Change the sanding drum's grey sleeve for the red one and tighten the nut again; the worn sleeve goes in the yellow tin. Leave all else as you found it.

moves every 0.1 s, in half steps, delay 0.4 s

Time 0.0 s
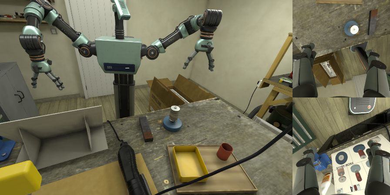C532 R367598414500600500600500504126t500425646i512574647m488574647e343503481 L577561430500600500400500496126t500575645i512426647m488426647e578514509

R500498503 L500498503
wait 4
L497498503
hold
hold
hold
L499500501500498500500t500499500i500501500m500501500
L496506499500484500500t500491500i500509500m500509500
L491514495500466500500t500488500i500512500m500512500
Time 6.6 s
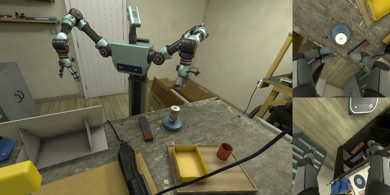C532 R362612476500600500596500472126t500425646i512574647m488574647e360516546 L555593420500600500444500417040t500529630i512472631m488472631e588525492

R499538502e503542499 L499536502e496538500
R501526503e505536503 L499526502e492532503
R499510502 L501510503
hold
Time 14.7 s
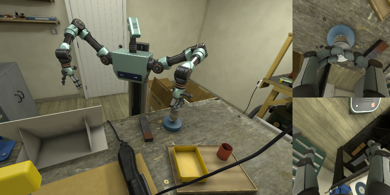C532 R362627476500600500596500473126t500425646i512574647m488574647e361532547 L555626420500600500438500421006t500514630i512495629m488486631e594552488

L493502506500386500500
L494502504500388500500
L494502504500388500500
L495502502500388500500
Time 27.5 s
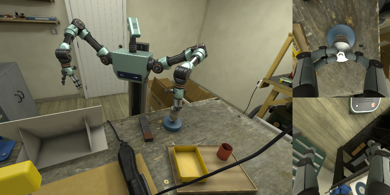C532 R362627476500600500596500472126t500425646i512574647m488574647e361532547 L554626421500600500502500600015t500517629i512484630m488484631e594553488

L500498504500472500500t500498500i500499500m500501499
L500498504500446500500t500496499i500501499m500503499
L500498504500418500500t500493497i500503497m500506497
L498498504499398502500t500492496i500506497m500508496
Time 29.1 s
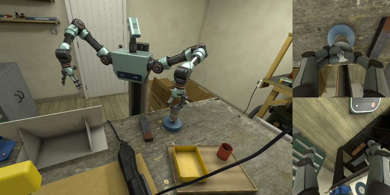C532 R362627476500600500596500473126t500425646i512574647m488574647e361532547 L555626420500600500409500460007t500514629i512491630m488489631e594552488

L496498505500388500500
L496498505498390499500
L496498503497390501500
L496498503499388502500
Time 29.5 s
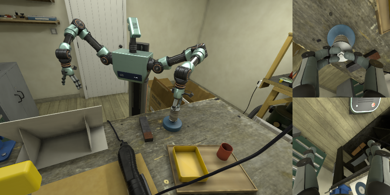C532 R362627476500600500596500473126t500425646i512574647m488574647e361532547 L555626420500600500455500411007t500514629i512491630m488489631e594552488

L496498503500388500500
L496498503500390500500
L497498501498388499500
L497498501498388499500
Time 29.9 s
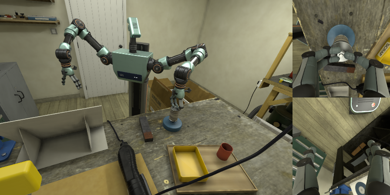C532 R362627476500600500596500473126t500425646i512574647m488574647e361532547 L555626421500600500541500409007t500515629i512492630m488490631e594553488

L497498501498388499500
L499498502500390500500
L499498502499390502500
L499498502498396499500t500496498i500504498m500504498
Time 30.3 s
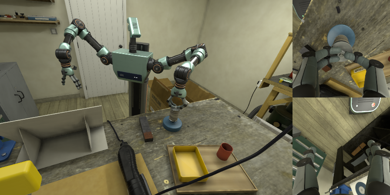C532 R362627476500600500596500472126t500425646i512574647m488574647e361532547 L555626421500600500593500464007t500515629i512492630m488490631e594553488

L499498502498416499500t500499500i500501500m500501500
L499498502500444500500t500501500i500499500m500499500
L501500503500472500500t500503500i500497500m500498500
L501500503t500504500i500495500m500497500
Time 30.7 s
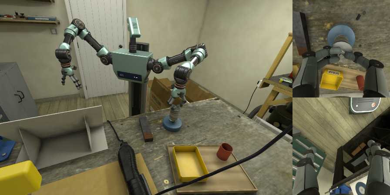C532 R362627476500600500596500472126t500425646i512574647m488574647e361532547 L555626421500600500595500531007t500515629i512492630m488490631e594553488

Lt500506500i500490500m500492499
Lt500505500i500487500m500490499
Lt500502500i500492500m500493499
Lm500497500
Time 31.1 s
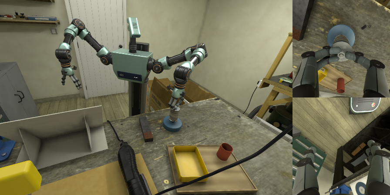C532 R362627476500600500596500472126t500425646i512574647m488574647e361532547 L555626421500600500572500569011t500518629i512491630m488488631e594553488

L499498502500506500500
L499498502500516500500
L501498503500532500500
L501498503499548502500
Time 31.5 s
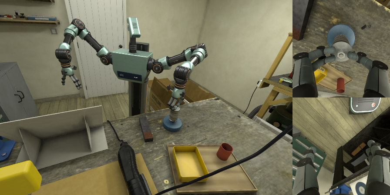C532 R362627476500600500596500472126t500425646i512574647m488574647e361532547 L555626421500600500573500569026t500522629i512479631m488479630e594553488

L501498503499574502500
L501498503500594500500
L501498503500606500500
L499498502500608500500
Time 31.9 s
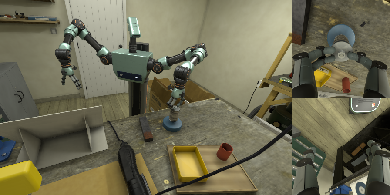C532 R362627476500600500596500472126t500425646i512574647m488574647e361532547 L555626421500600500583500556026t500522629i512479631m488479630e594552488

L499498502500610500500
L501498503500610500500
L501498503500608500500
L501498503500608500500
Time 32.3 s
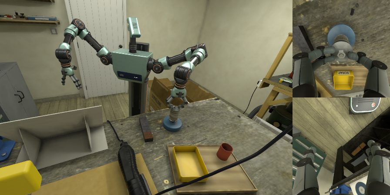C532 R362627476500600500596500472126t500425646i512574647m488574647e361532547 L555626421499600500600501493026t500522629i512479631m488479630e594553488

L499498502500610500500
L499498502500612500500
L499498502500610500500
L499498502500610500500
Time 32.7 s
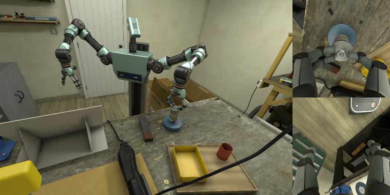C532 R362627476500600500596500472126t500425646i512574647m488574647e361532547 L555626421500600500573500432026t500522629i512479631m488479630e594553488

L501498503500608500500
L500498504500610500500
L498498504500610500500
L498498504500610500500
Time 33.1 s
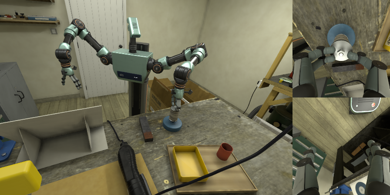C532 R362627476500600500596500472126t500425646i512574647m488574647e361532547 L554626420500600500495500400026t500522629i512479631m488479630e594552488

L501498503500612500500
L501498503500608500500
L501498503500608500500
L500498504500608500500
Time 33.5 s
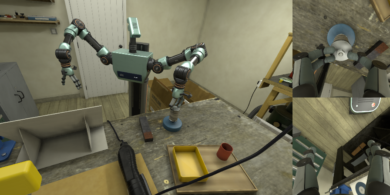C532 R362627476500600500596500472126t500425646i512574647m488574647e361532547 L554626421500600500434500425026t500522629i512479631m488479630e594552488

L500500504502608501500
L501500503502610501500
L501498503500610500500
L501498503499612502500
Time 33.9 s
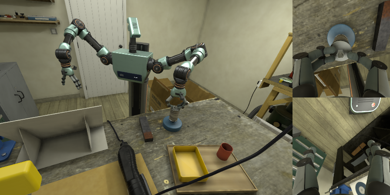C532 R362627476500600500596500472126t500425646i512574647m488574647e361532547 L554626421500600500400500504026t500522629i512479631m488479630e594552488

L501498503500610500500
L501498503500604500500t500495500i500504500m500504500
L501498503500588500500t500494500i500505500m500505500
L499498502500564500500i500505500m500505500
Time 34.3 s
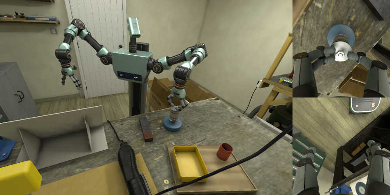C532 R362627476500600500596500472126t500425646i512574647m488574647e361532547 L554626421500600500432500573026t500522629i512479631m488479630e594552488

L501498503500536500500t500497500i500505500m500505500
Lt500498500i500505500m500505500
Lt500497500i500505500m500505500
Lt500502500i500505500m500501500
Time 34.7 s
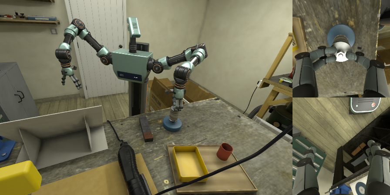C532 R362627476500600500596500472126t500425646i512574647m488574647e361532547 L554626421500600500487500599020t500518629i512482631m488482631e594553488

L499498502500496500500i500505500m500499500
L499498502500478500500i500505500
L500498504500454500500t500499500i500500499m500501500
L500498504500426500500t500495498i500501498m500504498
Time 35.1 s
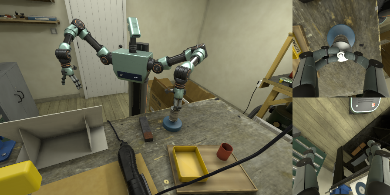C532 R362627476500600500596500472126t500425646i512574647m488574647e361532547 L555626421500600500503500600011t500515630i512488631m488487631e595553488

L500498504500404500500t500493497i500503497m500506497
L501498503498392499500t500492496i500505497m500507496
L501498503498388499500t500494497m500506497
L501496503500388500500t500494497i500506497m500507497
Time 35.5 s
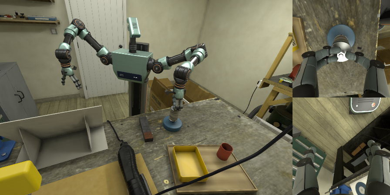C532 R362627476500600500596500472126t500425646i512574647m488574647e361532547 L554626421500600500481500598012t500517629i512491631m488486631e594553488

L501496503500388500500
L500496504500388500500t500494497
L500496504498390499500m500506498
L500496504498390499500
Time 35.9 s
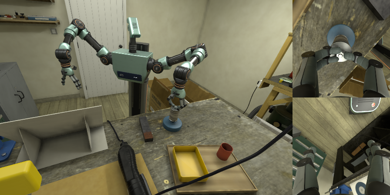C532 R362627476500600500596500472126t500425646i512574647m488574647e361532547 L554626421500600500419500558007t500514628i512492630m488488630e594553488

L500496504498390499500
L499496506500390500500
L499496506500390500500
L497498505498390499500
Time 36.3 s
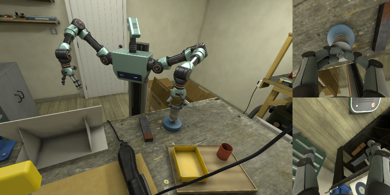C532 R362627476500600500596500472126t500425646i512574647m488574647e361532547 L554626420500600500401500483006t500514628i512492630m488488630e594552488

L497498505498390499500
L497496505497386501500
L497496505499388502500
L497498505500388500500
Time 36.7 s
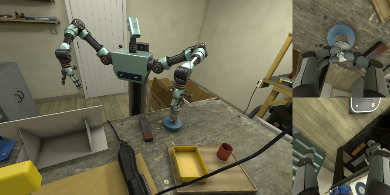C532 R362627476500600500596500472126t500425646i512574647m488574647e361532547 L555626420500600500441500419006t500514629i512493630m488489630e594552488

L496498505500390500500
L496496505500390500500
L496496505500390500500
L496498503500390500500
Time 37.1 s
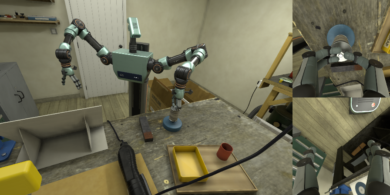C532 R362627476500600500596500473126t500425646i512574647m488574647e361532547 L555626420499600500517500401006t500514629i512493630m488489630e594553488

L496498503498388499500
L496496503498388499500
L496498503500390500500
L496498503500388500500
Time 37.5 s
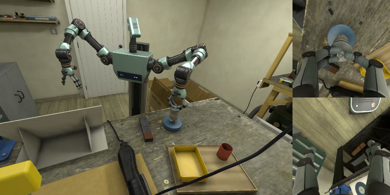C532 R362627476500600500596500473126t500425646i512574647m488574647e361532547 L555626421500600500581500441006t500514629i512493630m488489630e594553488

L497498501500394500500
L497498501500410500500
L499498502500434500500
L499498502500464500500
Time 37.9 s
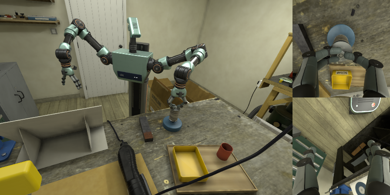C532 R362627476500600500596500472126t500425646i512574647m488574647e361532547 L555626421500600500599500516006t500514629i512493630m488489630e595553488

hold
Lm500505498
Lt500493496i500506497
hold
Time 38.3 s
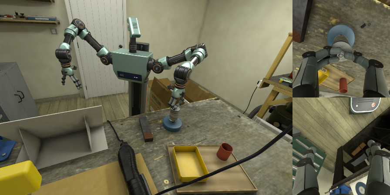C532 R362627476500600500596500472126t500425646i512574647m488574647e361532547 L555626421500600500574500567006t500514629i512493630m488489630e594553488

L499496502m500506497
L499494502t500493497i500505497
L499490502
L499488502
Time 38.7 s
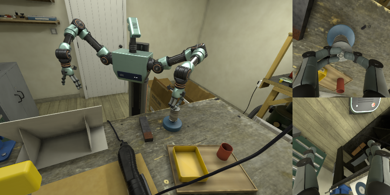C532 R362627476500600500596500472126t500425646i512574647m488574647e361532547 L555626421500600500572500569006t500514629i512493630m488489631e594553488

Lt500494497i500504498m500505498
Lt500495498m500504498
hold
hold
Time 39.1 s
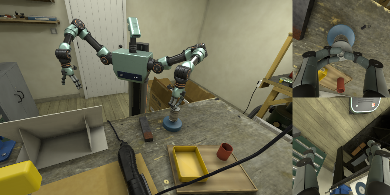C532 R362627476500600500596500472126t500425646i512574647m488574647e361532547 L555625421500600500572500569006t500514629i512493630m488489631e594552488

L499484502
L501472503
L507466499498508499500
L513470495500516500500
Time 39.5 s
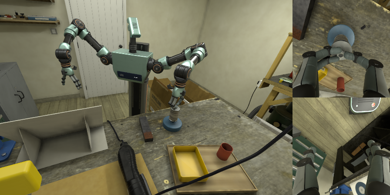C532 R362627476500600500596500472126t500425646i512574647m488574647e361532547 L555624421500600500572500569006t500514629i512493630m488489631e594552489

L528476489500530500500
L539484483500544500500
L551494478500556500500
L558504472500564500500t500494497
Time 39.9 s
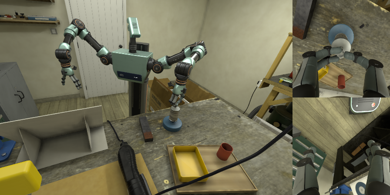C532 R362627476500600500596500472126t500425646i512574647m488574647e361532547 L555619420500600500575500566006t500514629i512493630m488489631e593549490

L560520471500568500500m500505497
L560536471500568500500t500493496i500505497m500506497
L560552471499568497500
L560566471499568497500t500493496
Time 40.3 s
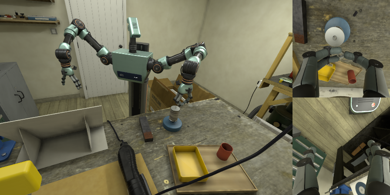C532 R362627476500600500596500472126t500425646i512574647m488574647e361532547 L564617416500600500592500539006t500514629i512493630m488489631e594551490

L557576474500562500500
L551582476500556500500
L543586479498550499500
L537586482498544499500
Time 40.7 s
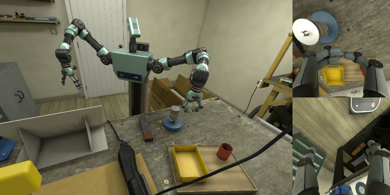C532 R362627476500600500596500472126t500425646i512574647m488574647e361532547 L576626409500600500600500491006t500514629i512493630m488489631e596558487

L526578488498530499500
L519570493498520499500
L508554497498512499500
L503544499
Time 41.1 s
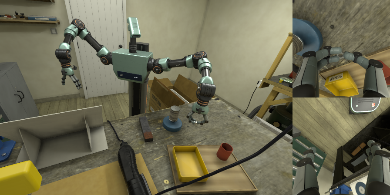C532 R362627476500600500596500472126t500425646i512574647m488574647e361532547 L586643404499600500589501455006t500514629i512493630m488489631e597565481

L500530500t500496498i500504498m500504498
L499522502
L501510503
L500502504
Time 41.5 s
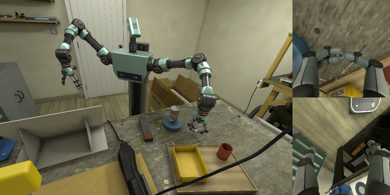C532 R362627476500600500596500472126t500425646i512574647m488574647e361532547 L590657402499600500582501443006t500514629i512493630m488489631e595567476

hold
hold
hold
L499500502
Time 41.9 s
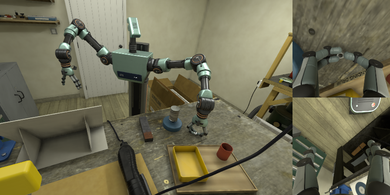C532 R362627476500600500596500472126t500425646i512574647m488574647e361532547 L590662402500600500582500443006t500514629i512493630m488489631e593568473

L499504502
L499504502
L499504502
L501504503
L500504504
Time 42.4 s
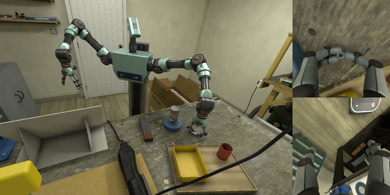C532 R362627476500600500596500472126t500425646i512574647m488574647e361532547 L590662402499600500582500443006t500514629i512493630m488489631e593568474

L499498502t500495498m500505498
L499496502t500494497m500505497
hold
Li500505497
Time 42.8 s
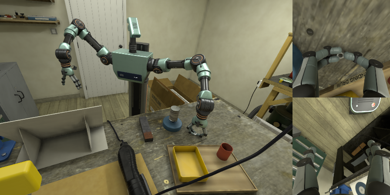C532 R362627476500600500596500472126t500425646i512574647m488574647e361532547 L590663402500600500582500443006t500514629i512493630m488489631e593568473

hold
hold
L500498504500498500500t500495498i500504498m500504498
L500498504500496500500t500498499i500501499m500502499
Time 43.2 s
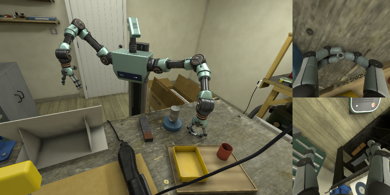C532 R362627476500600500596500472126t500425646i512574647m488574647e361532547 L590663402500600500582500443006t500514629i512493630m488489630e593568473

Lt500501500i500499500m500499500
Lt500502500i500498500m500498500
Lt500503500i500497500m500497500
L499494502t500500499i500500499m500500499
L499482502t500504500i500496500m500496500
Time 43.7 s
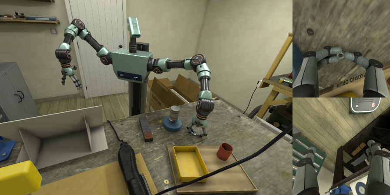C532 R362627476500600500596500472126t500425646i512574647m488574647e361532547 L590663402500600500583500444007t500514629i512493630m488488630e593568473

L499470502i500491500m500496500
L498462504t500512501i500481500m500486500
L500460504t500502500i500493500m500497500
L500462504t500507500i500490500m500492500
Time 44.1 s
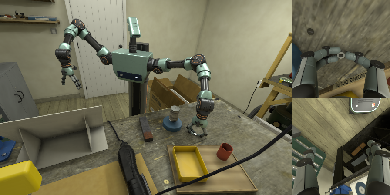C532 R362627476500600500596500472126t500425646i512574647m488574647e361532547 L590663402499600500583500444012t500517629i512490630m488486630e593568473

L501466503m500495500
L499478502
hold
L499496502
